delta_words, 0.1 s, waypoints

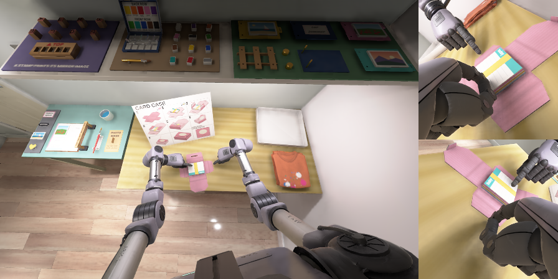R 91 916 218, 0 100 0, -98 0 -19, 0, tips 33 78 94, 26 110 122, 5 40 64, -11 38 58, -27 36 55. L -180 917 184, 17 99 2, -98 17 -12, 0, tips 33 -78 94, 26 -109 122, 5 -40 64, -11 -38 58, -27 -36 55. Base. Camera 928, 0 93 37, 100 0 0

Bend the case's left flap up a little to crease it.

R right 2 tipaway 0t500500501i500500500m500500500r500500500l500500500 L right 1 down 6 near 2 tipleft 2t500500500i499506502m500500500r500500500l500501501 B500500500
